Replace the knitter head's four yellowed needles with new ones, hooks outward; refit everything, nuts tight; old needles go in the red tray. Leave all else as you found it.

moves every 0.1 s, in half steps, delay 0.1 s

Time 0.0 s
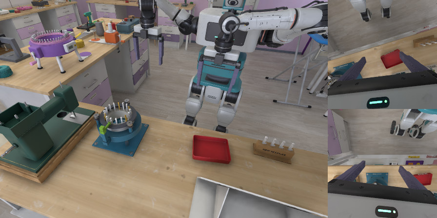C540 R483597467500600500590500457128e475521541 L558603412500600500590500457128e633531410

hold
B500500498
B500500491
B500500482
B500500472
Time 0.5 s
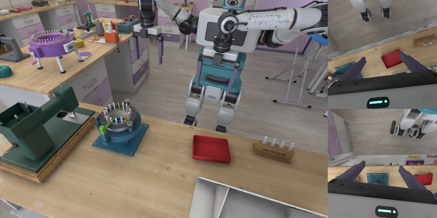C540 R481597470500600500589500454128e476521544 L556604413500600500589500454128e630531409

R498500502 B500500464
L498500500 B500500456
B500500449
L498500502 B500500442
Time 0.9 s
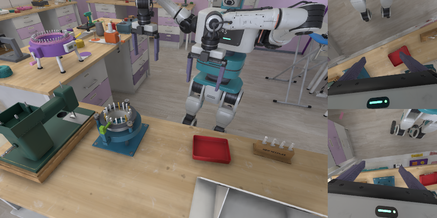C540 R476597486500600500582500443128e481522561 L542604420500600500582500443128e616531406

B500500436
R500500502 B500500431
B500500427
B500500424
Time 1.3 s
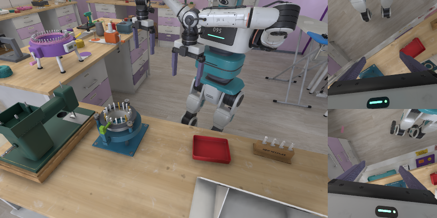C540 R473597508500600500570500429128e489522578 L526604432500600500571500429128e599531404

B500500422
B500500420
B500500420
B500500421
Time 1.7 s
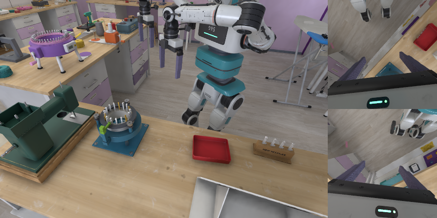C540 R476597543500600500548500413128e513522608 L506604455500600500549500413128e565531409

B500500423
B500500426
B500500430
R500500500 B500500435
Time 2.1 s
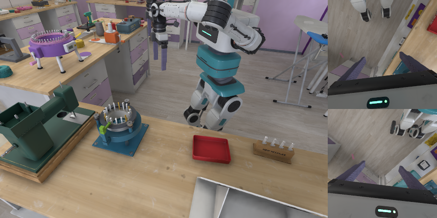C540 R486597570500600500527500404128e537522625 L495603477500600500527500404128e542531420

B500500441
B500500447
B500500454
R500500498 B500500462
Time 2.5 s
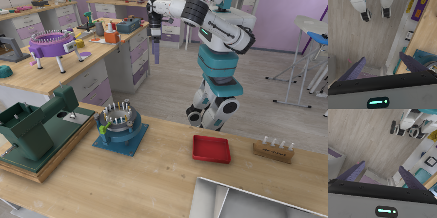C540 R496597588500600500511500401128e556522634 L490603495500600500511500401128e527531430

L500500498 B500500471
B500500480
B500500488
R498500498 L500500498
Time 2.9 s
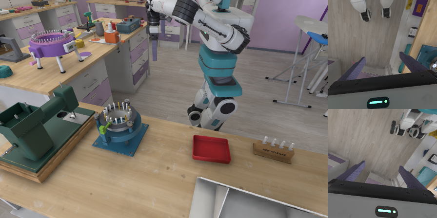C540 R501597595500600500504500400128e564522636 L489603503500600500504500400128e521531435

hold
hold
hold
hold
B502500500
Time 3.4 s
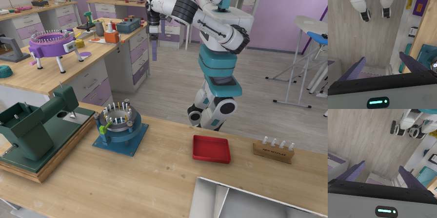C540 R501597595500600500504500400128e564521636 L489603502500600500504500400128e521531435

B508500499
B519500497
B531500496
B541500495
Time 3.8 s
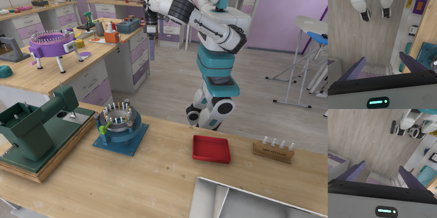C540 R495597595499600500503500400128e557521636 L481603503500600500503500400128e513531435

B549500493
B556499492
B561499492
B563500492
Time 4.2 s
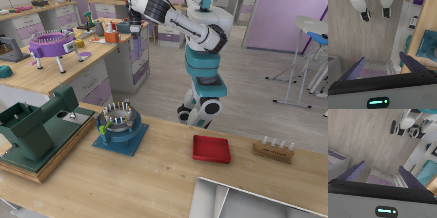C540 R472597597500600500501500400128e535521636 L457603505500600500501500400128e487531436

B564500491
B564499491
B561499492
B555500493
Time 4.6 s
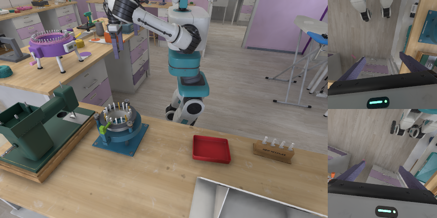C540 R449597599500600500499500400128e516521637 L431603508500600500499500400128e464531438

B548500493
B540500494
B531500496
B520500497
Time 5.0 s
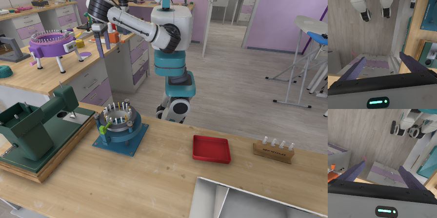C540 R428597601500600500496500400128e494521638 L409604510500600500497500400128e437531441

B509500499
B501500504
B499500514
B500500526
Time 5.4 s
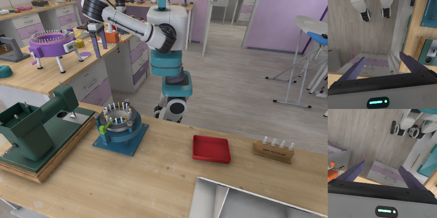C540 R426597600500600500498500400128e490521637 L408603509500600500498500400128e436531439

B501500537
R498500498 L499500496 B502500547
R500500498 B502500556
L500500498 B502500563
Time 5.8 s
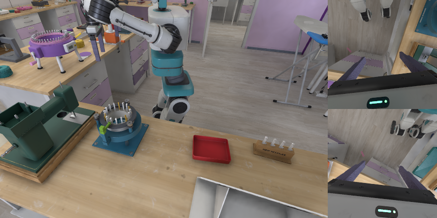C540 R416597589500600500510500400128e478521634 L409603496500600500510500400128e443531432

R500500498 B502500569
B502500573
B502500575
R500500498 B502500576
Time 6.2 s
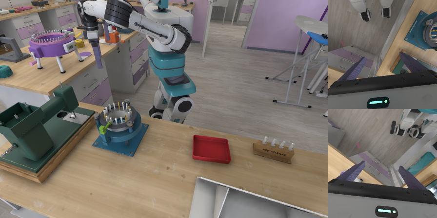C540 R400597561500600500534500406128e447521619 L416603469500600500534500406128e467531415

B502500575
B501500571
B501500566
R500498502 B501500560
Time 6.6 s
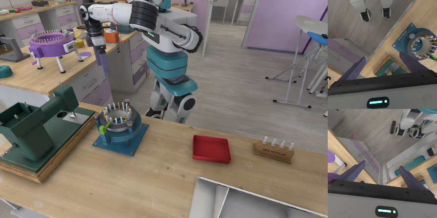C540 R392597534500600500554500416128e425521601 L427603448500600500554500416128e490531406

B502500552
B501500542
B501500532
R501500504 B500500521
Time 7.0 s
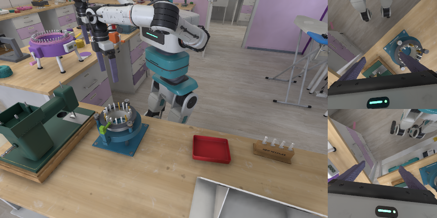C540 R390597517500600500565500424128e414521587 L437604436500600500565500424128e504531403

L498500502 B500500509
hold
hold
hold
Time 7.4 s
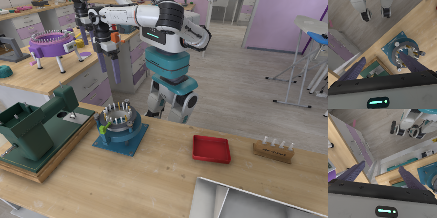C540 R390597515500600500566500425128e413521586 L438603436500600500566500425128e506531404

R500500500
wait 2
L500500490500498500460
L501500475500494500460
L502500453500488500460
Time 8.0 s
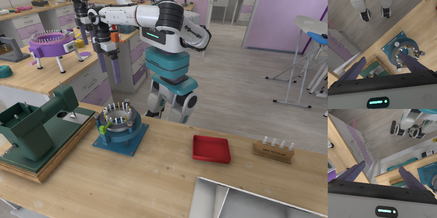C540 R390597515500600500566500425128e413521586 L438603435500600500566500425128e506531403

L502498430500482500500
L503498407500478500500
L504500391500474500460e529510480
L504500383500470500460e523510483
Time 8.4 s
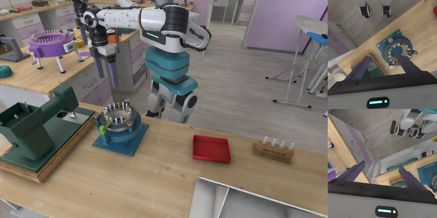C540 R390597515500600500566500425128e413522586 L439603417500600500577500436081e512534398

L504496381498470500469e517512484
L506498378498470500500e508514488
L504500379498470500500e499516494
L504504383498472500500e489520496
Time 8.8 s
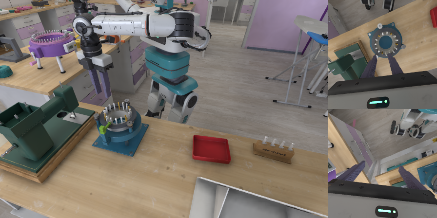C540 R390597515500600500566500425128e413522586 L440603390500600501590500456042e514537395

L502510393498474500500e482522500
L502532428498482500500
L501550467498492500500
L500544490
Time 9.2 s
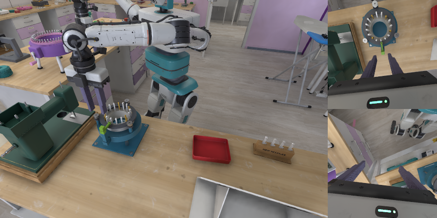C540 R390597515500600500566500425128e413521586 L440608371500600501596500471042e512543395

L498528498
L498514500
hold
hold
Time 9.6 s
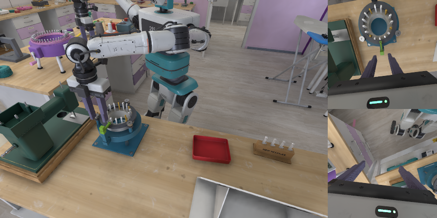C540 R390597515500600500566500425128e413521586 L440613370500600500596500471042e512545394

hold
L500508500
L498520500
L498534502
L496544503
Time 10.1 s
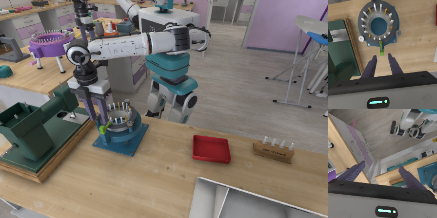C540 R390597515500600500566500425128e413521586 L440616370500600500596500471042e512547393

L498548500
L500546500e495514497
L500536502
L498524502
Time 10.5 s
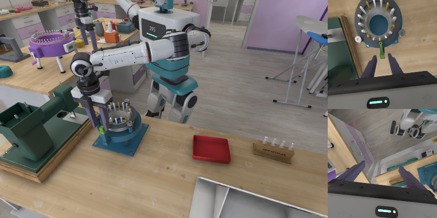C540 R390597515500600500566500425128e413521586 L440626370500600500596500471042e511550393

L500512500
hold
hold
L500500500500500500460
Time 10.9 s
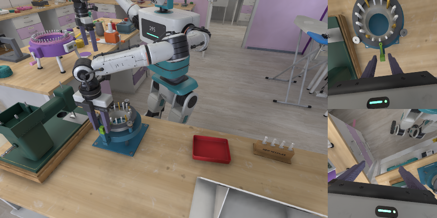C540 R390597515500600500566500425128e413521586 L440629371500600500596500471042e511551392

L500500500500500500460
L500500498500500500460
hold
L500500500500500498468
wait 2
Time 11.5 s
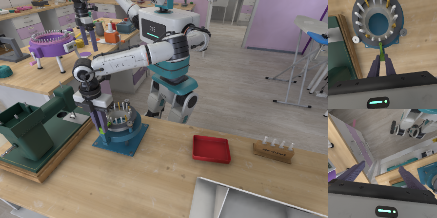C540 R390597515500600500566500425128e413521586 L440629370500600500596500471017e511551393

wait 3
L500490502
L500476502
L500458500500500500500
L504448501
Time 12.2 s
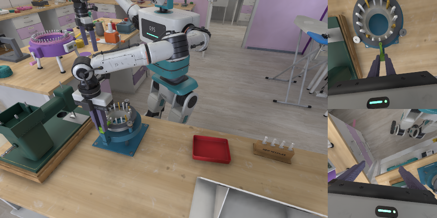C540 R390597515500600500566500425128e413521586 L440625371500600500596500471017e511549393

L524436499
L552434495500498500500
L587462494500496500500e585468476
L609496494502494500500e609482473
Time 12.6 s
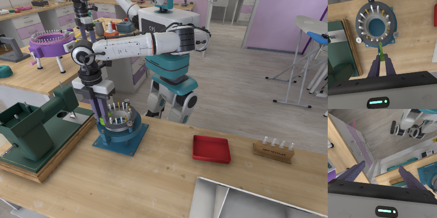C540 R390597515500600500566500425128e412521586 L448612370499600499596500472017e524542390

L613530493502494500500
L607556494502494498500
L597574496502496498500
L591582496502496498500
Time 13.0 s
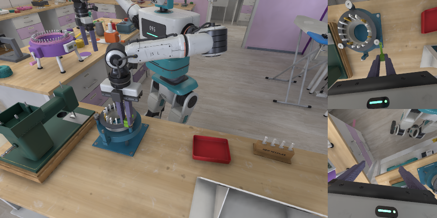C540 R390597515500600500566500425128e412521586 L472620369499600499597500476017e547546385

L589584494500496500500e578532500
L589582496500494500500
L587580496e573548507
L581584496502496498500e563550509
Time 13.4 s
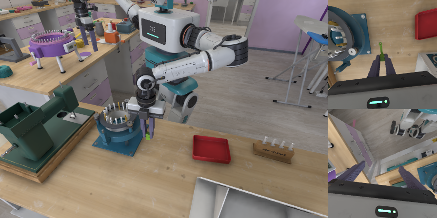C540 R390597515500600500566500425128e412521586 L491639368500600500598500480017e565555386

L555590497
L526590499
L510576498498500500500
L502556500e495522497
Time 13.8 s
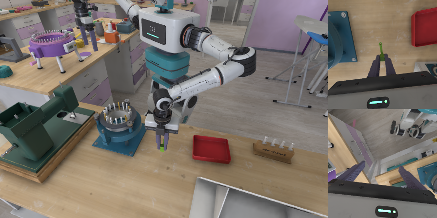C540 R390597515500600500566500425128e413522586 L502658367501600501598499481017e567562386

L500536500e495520497
L498522500500500500513
L498512498
L500504500
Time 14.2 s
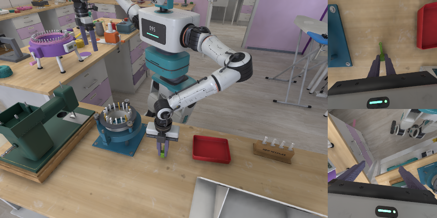C540 R390597515500600500566500425128e412521586 L502666367500600500598500481017e566565386

hold
hold
hold
hold
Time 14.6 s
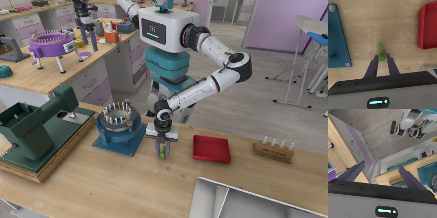C540 R390597515500600500566500425128e412521586 L502666367500600500598500481030e566565386

hold
L500490500
L500476500
L500454500
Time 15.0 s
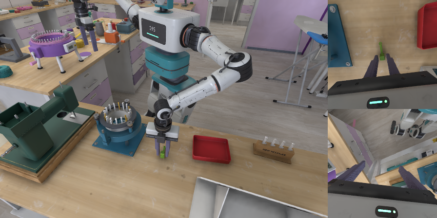C540 R390597515500600500566500425128e412521586 L502664367500600500598500481030e566565386

L498434500
L492412500500506500500
L484400499500518500500
L457408499500546500500e472470494
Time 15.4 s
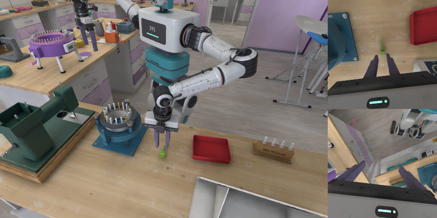C540 R390597515500600500566500425128e412521586 L500648367500600500597500477030e570562387

L430424498500576500500e440464486
L414440499500590498500e419468484
L411454502500594498500e414476487
L411460506500596500500e417480493
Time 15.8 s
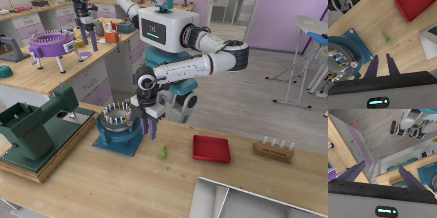C540 R390597515500600500566500425128e412521586 L482631367500600500562500422030e555554384

L414460510500596500500e420482498
L417462513500596500500e421486502
L418464519500596500500e422490506
L421470524500596502500e426492509
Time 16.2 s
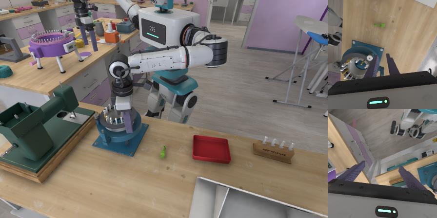C540 R390597515500600500566500425128e413521586 L464622370501600500494500400030e537551385

L426474528500598502500e431492512
L431478533498596502500e440492514
L436484536498596500500
L441488539498596500500
